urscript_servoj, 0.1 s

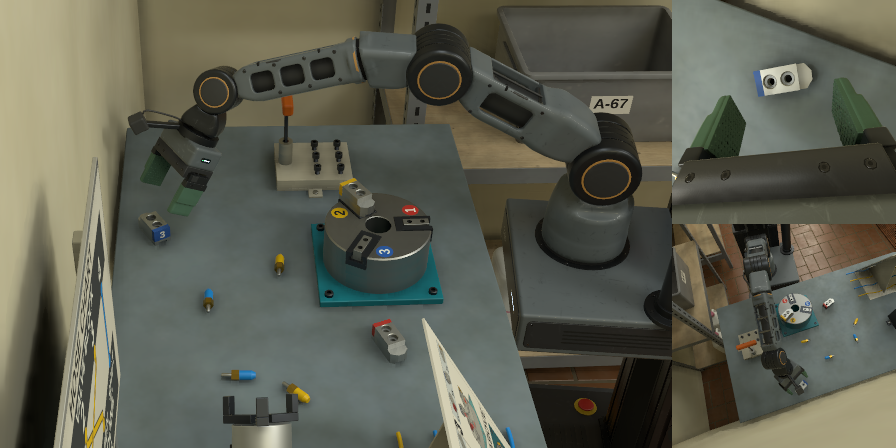R joints 0 54 54 26 48 -50, 748 58 72, 43 33 -84, 60 -80 0, 84. Torso joints 442. Base. Camera 469 1470 1162, 0 -78 -63, -100 -4 5
servoj([0.0055, 0.9479, 0.9364, 0.4558, 0.8398, -0.8799])
rq_move(28)
set_torso([0.442])
set_base([0.000, 0.000, 0.0000])

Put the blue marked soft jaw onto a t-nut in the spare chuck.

servoj([0.0014, 0.9807, 0.9047, 0.4623, 0.8378, -0.8964])
set_base([0.000, 0.000, 0.0004])
